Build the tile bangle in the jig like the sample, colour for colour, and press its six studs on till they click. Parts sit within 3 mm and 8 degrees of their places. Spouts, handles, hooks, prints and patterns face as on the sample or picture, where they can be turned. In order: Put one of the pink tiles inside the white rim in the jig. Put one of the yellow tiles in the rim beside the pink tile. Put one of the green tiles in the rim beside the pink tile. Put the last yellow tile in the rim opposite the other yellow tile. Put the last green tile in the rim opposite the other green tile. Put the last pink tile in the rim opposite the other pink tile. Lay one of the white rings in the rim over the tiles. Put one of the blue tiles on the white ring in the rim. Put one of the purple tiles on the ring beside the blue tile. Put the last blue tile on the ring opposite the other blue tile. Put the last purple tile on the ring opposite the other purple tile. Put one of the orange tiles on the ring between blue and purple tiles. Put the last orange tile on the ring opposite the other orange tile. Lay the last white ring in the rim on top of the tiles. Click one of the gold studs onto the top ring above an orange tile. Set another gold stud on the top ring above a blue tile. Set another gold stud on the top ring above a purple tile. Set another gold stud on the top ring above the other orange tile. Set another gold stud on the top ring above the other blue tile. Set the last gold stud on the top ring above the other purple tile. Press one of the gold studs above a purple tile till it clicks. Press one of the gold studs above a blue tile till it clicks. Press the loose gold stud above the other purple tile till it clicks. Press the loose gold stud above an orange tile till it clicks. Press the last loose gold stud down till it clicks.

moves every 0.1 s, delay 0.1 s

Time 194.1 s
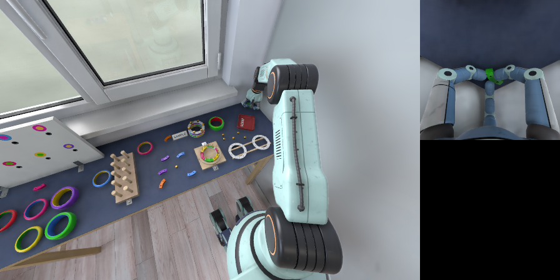C556 R567659423503597522434485574014t500485632i514508632m487506632e554558333

Rm506498497
Rm505500497
Rm505501498
hold
hold
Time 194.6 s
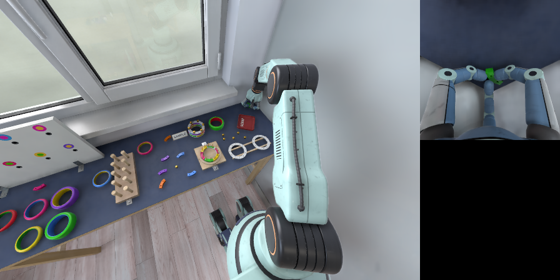C556 R567659423503597522434485574013t500486632i514508632m488504631e554558333

R500493499
R499486497
R498479494
R497475491
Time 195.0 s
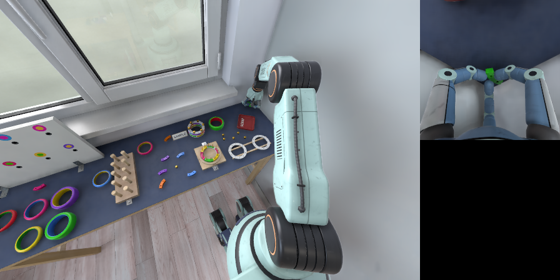C556 R567654422503597522434485574013t500486631i514508632m488505631e554556332

R493474486
R487475479i493494495m506502498
R478482470
R471491463499499500500
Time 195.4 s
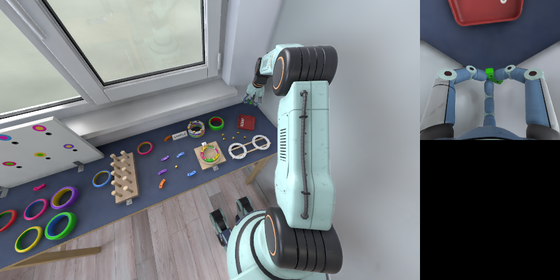C556 R563644415503597523434485574013t500486631i514508632m489505631e551545325

R467497460498495499500
R466499459497491498500
R465499458496487498500
R464499458496484498500t500502500m504503499
